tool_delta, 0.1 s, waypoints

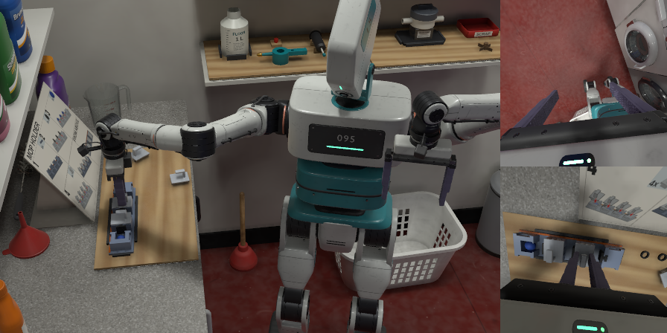R -396 1244 1474, 0 100 0, -13 0 99, 24. L 394 1030 1220, 0 100 0, -98 0 19, 128. Base. Camera 1312, -1 61 79, 100 1 0

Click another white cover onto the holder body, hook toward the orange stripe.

R499500484500500499500 L500500500 B500500500
